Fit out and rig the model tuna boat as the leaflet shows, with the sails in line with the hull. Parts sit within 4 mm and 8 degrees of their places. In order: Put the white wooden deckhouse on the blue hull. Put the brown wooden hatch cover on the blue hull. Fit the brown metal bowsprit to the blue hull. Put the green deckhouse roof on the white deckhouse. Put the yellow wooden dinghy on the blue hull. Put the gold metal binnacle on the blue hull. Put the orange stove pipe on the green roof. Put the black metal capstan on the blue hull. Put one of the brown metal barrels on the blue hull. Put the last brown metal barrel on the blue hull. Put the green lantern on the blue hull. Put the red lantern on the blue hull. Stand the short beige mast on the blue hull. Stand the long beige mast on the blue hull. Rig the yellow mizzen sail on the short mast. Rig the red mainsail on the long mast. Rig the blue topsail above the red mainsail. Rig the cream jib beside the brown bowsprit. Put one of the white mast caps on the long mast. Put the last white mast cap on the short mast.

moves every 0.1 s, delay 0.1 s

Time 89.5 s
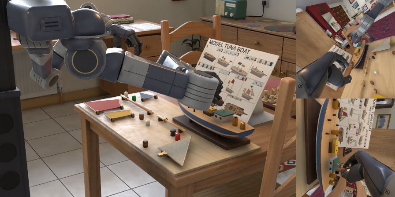C519 R562623607568564465545501589001t515535624i516558626m506544567r490542559l478540553e532586525 L483596665532594489411534530031t515476624i524430625m507430626r490460566l479461559e397615668

R503509500
R501503499
hold
hold
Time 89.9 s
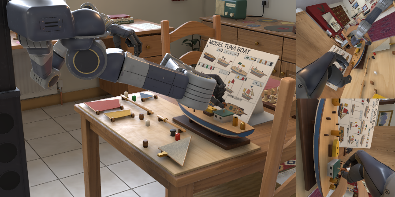C519 R564626610567564463548501588001t515535624i516558626m506544567r490542559l478540553e531588528 L483596665532594489411534530031t515476624i524430625m507430626r490460566l479461559e397615668

hold
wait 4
R500501498
R501503498
R501504498t502507499
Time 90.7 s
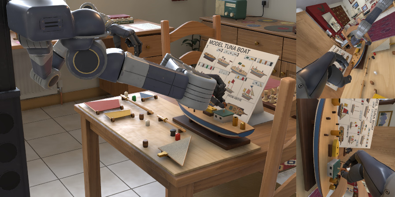C519 R564626609567564463547500588001t515535624i516558626m506544567r490542559l478540553e531588528 L483596665532594489411534530031t515476624i524430625m507430626r490460566l479461559e397615668

R500504499
R499504499
R499504499
R499503499
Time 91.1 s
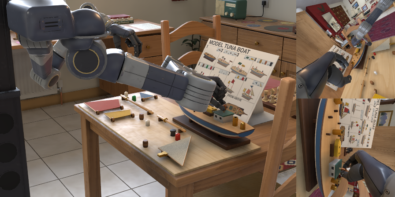C519 R565628609568564463547500588001t516535625i516558626m506544567r490542559l478540553e531589528 L483596665532594489411534530031t515476624i524430625m507430626r490460566l479461559e397615668

hold
hold
hold
R499502499t500505498i500495499
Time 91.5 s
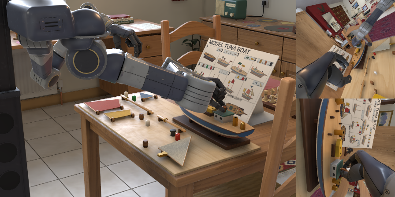C519 R564629609567564463547500588001t516535625i516558626m506544567r490542559l478540553e530589528 L483596665532594489411534530031t515476624i524430625m507430626r490460566l479461559e397615668

R500504499t500504499i500496499
R500503499t500501500i500498500
Rt500499500i500500499
Rt500498500i500502500
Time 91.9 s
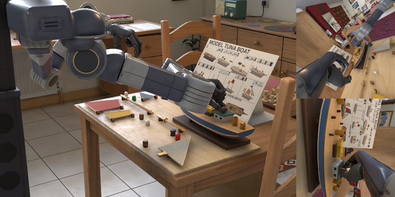C519 R564630609568564464547500588002t516534625i516559626m506544567r490542559l478540553e530590528 L483596665532594489411534530031t515476624i524430625m507430626r490460566l479461559e397615668

Rt501497500i500503500
Rt501495500i500504500
Rt501491500i500509500m500500502r500500502l500500502
Rt500491500i499510500r500500503
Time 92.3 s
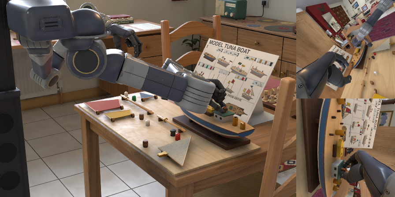C519 R564631609567564463547500588007t516531625i516562626m506544567r490542559l478540553e530590528 L483596665532594489411534530031t515476624i524430625m507430626r490460566l479461559e397615668

Rt500492499i499508499m500500502r500500503
Rm500500502l500500502
Rt500498500i500499500m500500502r500500502
Rt500502501i500497501m500500502r500500502l500500502
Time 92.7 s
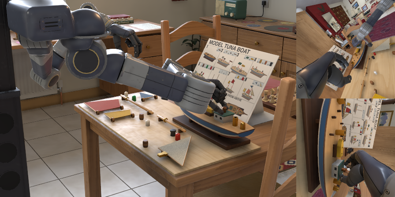C519 R564631609567564463547500588020t515522624i515571625m506544570r490541563l478540556e530590527 L483596665532594489411534530031t515476624i524430625m507430626r490460566l479461559e397615668

Rt500504501m500500502l500500502
Rt500504500m500500502r500500502
Ri500497499m500500503r500499502l501499502
R499498499t500505499i500495499m500500501r500499500l501499500
R499492499t500503499i500496499m500500499r500500498l501500498e502494501
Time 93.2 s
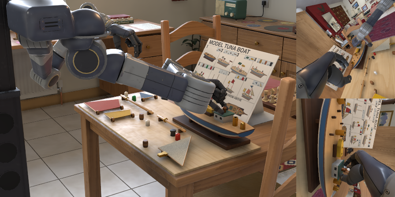C519 R564631609567564463547500588015t515526624i515568626m506543572r490541566l478540559e530590527 L483596665532594489411534530031t515476624i524430625m507430626r490460566l479461559e397615668

R500484499t500499500i500501500m500500501r500499500l500500501e503491501
R499478500e504489501
R496478500501500502500i500503501l500500501e503490501
R486488501504500507500r500500501e501497498
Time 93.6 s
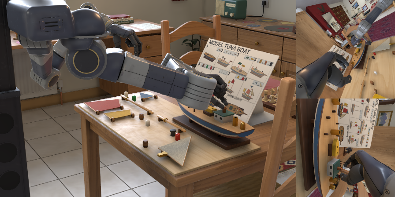C519 R564625609568564464547500588013t515527624i515567625m507543574r490540565l479539559e531586528 L483596665532594489411534530031t515476624i524430625m507430626r490460566l479461559e397616668

R476500502507500512500t500499500
R471509503508501515500l500499500
R470512503509501517500t500499500
R469514503509500517500
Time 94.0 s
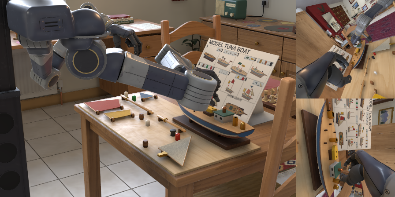C519 R555624611556577470547500588015t515526624i515568626m507543574r490540566l479539559e531588527 L483596665532594489411534530031t515476624i524430625m507430626r490460566l479461559e397615668

R469514503509500517500i500501499
R469514503509500517500
R470514503509500517500t500499500e491518491
R470514503509500517500e490518490
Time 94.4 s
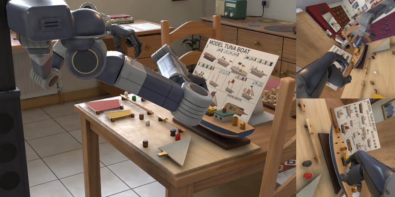C519 R541631613534592481547500588016t515525624i515569625m507543574r490540566l478539559e527597524 L483596665532594489411534530031t515476624i524430625m507430626r490460566l479461559e397615668

R469514503509500517500e488520490
R470515503509500517500e485522489
R472516503509500515500e484522489
R482518501506501510500
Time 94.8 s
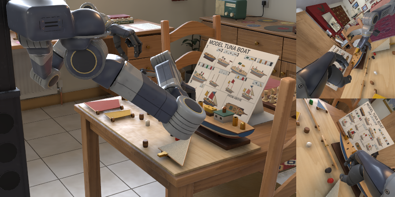C519 R527638615510599494547500588017t515524624i515569625m507543574r490540566l478539559e522606519 L483596665532594489411534530031t515476624i524430625m507430626r490460566l479461559e397615668

R492518500
R498512499501500501500
R499504499
hold
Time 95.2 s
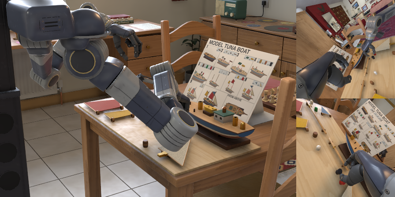C519 R522645616501600500548500588017t515524624i515569625m507543574r490540566l478539559e517611516 L483596665532594489411534530031t515476624i524430625m507430626r490460566l479461559e397615668

hold
R500504499
R499509499499499501500t500501500i499499500
R499512498t501504500i500498500m500500499r500500499
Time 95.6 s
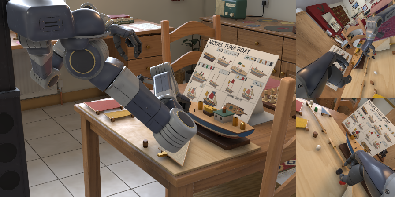C519 R522646616501600500548500588017t515524624i515569625m507543574r490540566l478539559e517612516 L483596665532594489411534530031t515476624i524430625m507430626r490460566l479461559e397615668

R499511499500500500500t500502500i500499500m499500500r500501500
R500511499t500503500i500498500r500500499
R500510499t500504499i500496499m500500498r500500498l501501498
R499506499t500501500i500501500m500500501r499500500l501500500
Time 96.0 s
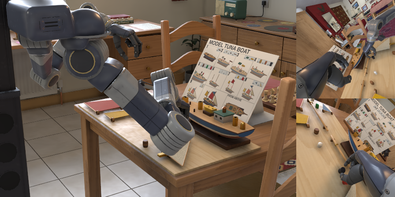C519 R522651616500600499548501588013t515527624i515568625m506543574r490540566l478539559e515614516 L483596665532594489411534530031t515476624i524430625m507430626r490460566l479461559e397615668

Rt500504499i500497499m500500499r500500499l500500499
Rt500497501i500501501m500500502r500500501l500500501
Rt500501501i500499501r500500501l500500501
Rt500502501i500498501
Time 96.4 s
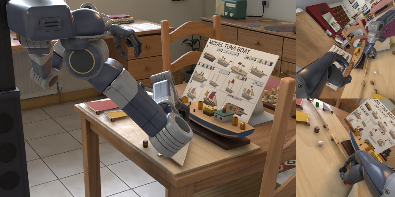C519 R521653616500600499547501588011t515529624i516567625m506543574r490540565l479539559e514615515 L483596665532594489411534530031t515476624i524430625m507430626r490460566l479461559e397615668

Rt500505500i500496500
Rt500506500i500495500
Rt500502499i500498499
Rt500506498i500494498m500500498r500500499l500500499
Rm500500497r500500497l501500497
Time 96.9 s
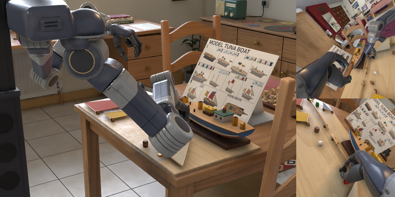C519 R521652616500600499547501588007t515531625i515565626m506543574r490540566l479539559e514615515 L483596665532594489411534530031t515476624i524430625m507430626r490460566l479461559e397615668

Rm500500497
Ri501494499m500500497r500500497l501501497
Rm500500497r500500497
Rm500500497l500501498
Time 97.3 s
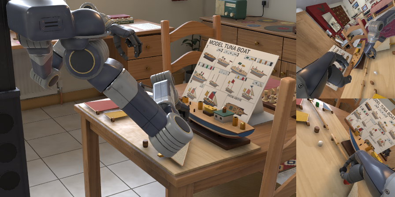C519 R521653616500600499547501588007t515532624i515564625m506543571r490540563l479539556e514615515 L483596665532594489411534530031t515476624i524430625m507430626r490460566l479461559e397615668

R500498500
R500488500m500500497r500501498l500501498
R502477503e512488506
R506469512e518481516
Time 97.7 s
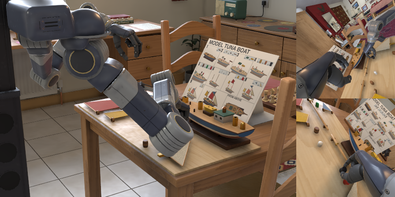C519 R522651616500600499548501588007t515532624i515564626m506544568r490540560l479540554e515614516 L483596665532594489411534530031t515476624i524430625m507430626r490460566l479461559e397615668

R512465522e520477526
R516463529e519474533
R517463533e517472535
R519469537e512473538
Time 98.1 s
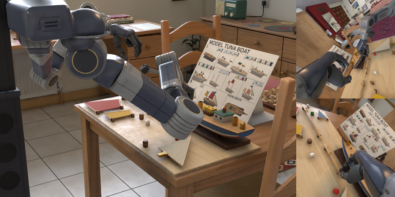C519 R527636625500600499547501588007t515532624i515564626m506544566r490541559l479541553e523604526 L483596665532594489411534530031t515476624i524430625m507430626r490460566l479461559e397615668

R521478540e507476539
R522488541e502480538
R521497538e497485535
R514506525e495494522
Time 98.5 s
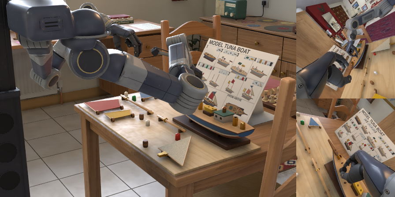C519 R536627642499600499547501588007t515532624i515564626m506544566r490541559l479541553e526593543 L483596665532594489411534530031t515476624i524430625m507430626r490460566l479461559e397616668

R507512510e496502509
R503510501
hold
hold
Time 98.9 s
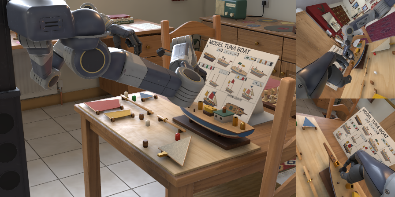C519 R540630650499600499547501588007t515532624i515564626m506544566r490541559l479541553e525592549 L483596665532594489411534530031t515476624i524430625m507430626r490460566l479461559e397615668

hold
R499501499
R499503499
R499504499
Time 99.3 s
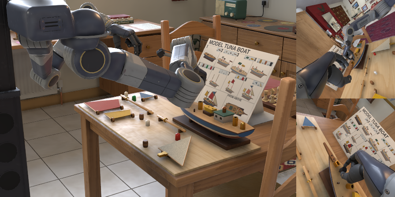C519 R540630650500600499547501588007t515532624i515564626m506544566r490541559l479541553e525593549 L483596665532594489411534530031t515476624i524430625m507430626r490460566l479461559e397615668

R499504499
R499503499
R499503498
hold
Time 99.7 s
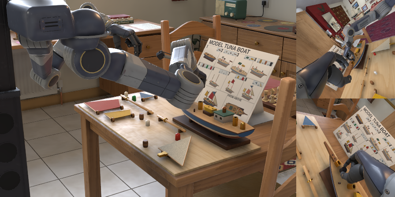C519 R540632650500600499547501588007t515532624i515564626m506544566r490541559l479541553e524593549 L483596665532594489411534530031t515476624i524430625m507430626r490460566l479461559e397615668

R500500499
hold
hold
R499502499
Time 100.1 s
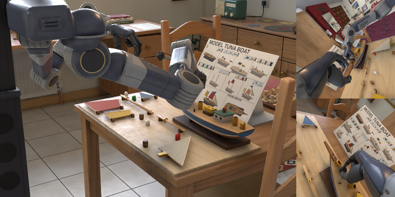C519 R540633650500600499547501588007t515532624i515564626m506544566r490541559l479541553e524594549 L483596665532594489411534530031t515476624i524430625m507430626r490460566l479461559e397615668

R499506498t501504499i500496499r500501500
Rt500502500i500499500
R500501499t500499500i500501500r500499500
Rt500498500i500502500r500499500
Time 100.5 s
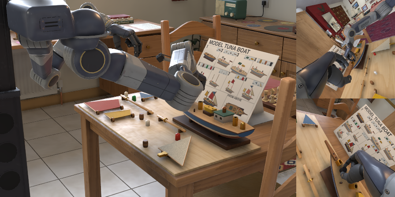C519 R539635650500600499547501588008t515531625i515564626m506544566r490541559l479541553e524595548 L483596665532594489411534530031t515476624i524430625m507430626r490460566l479461559e397615668

Rt500497500i500503500
Rt500496500i500505500
Rt500496500i500503500m500500502r500500502l500499502
Rr500500504
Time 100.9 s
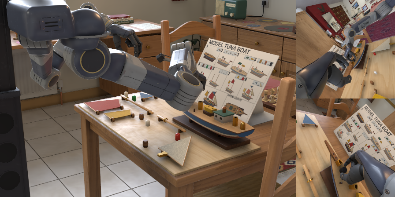C519 R540635650500600499547501588014t515527625i515569626m506544566r490540559l479541553e524595549 L483596665532594489411534530031t515476624i524430625m507430626r490460566l479461559e397615668

Rm500500506
Rr500501503l500500502
Rm500500505r500500502
Rr500500502l500500502
